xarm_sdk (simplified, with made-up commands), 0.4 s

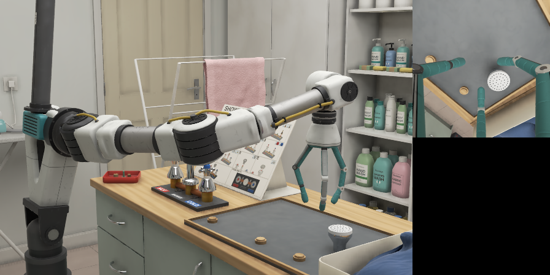R 497 -630 1000, 0 1 -100, 32 -95 -1, 67, tips 0 -40 199, 35 20 200, -35 20 199. Base. Camera -575 -1607 1430, 58 79 -18, 81 -59 -1
arm.set_servo_cartesian([497.1, -629.6, 999.7, -179.3, 0.0, 18.7])
arm.set_gripper_position(327)
arm.move_thumb(0.0, -39.9, 199.4)
arm.move_index(34.6, 20.0, 199.6)
arm.move_middle(-34.9, 20.0, 199.4)
base.move(0.0, 0.0, 0.0)

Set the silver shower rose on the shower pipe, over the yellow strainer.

arm.set_servo_cartesian([498.0, -695.9, 977.1, -180.1, 0.1, 23.7])
arm.move_thumb(0.0, -40.5, 199.4)
arm.move_index(34.9, 20.1, 199.6)
arm.move_middle(-35.2, 20.1, 199.5)
base.move(0.1, 0.0, 0.0)
